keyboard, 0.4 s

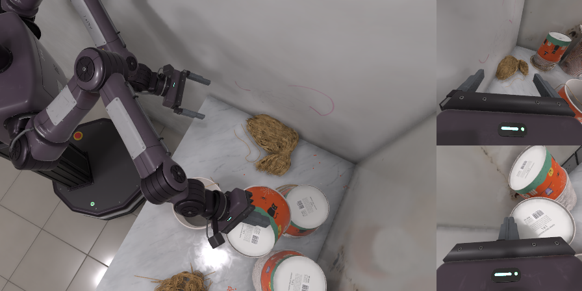R 111 871 83, 83 53 -19, -55 70 -46, 0. L -47 1018 478, 90 41 -14, -14 -3 -99, 110. Camera 1262, 0 95 30, 100 0 0

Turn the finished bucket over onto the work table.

R> a1
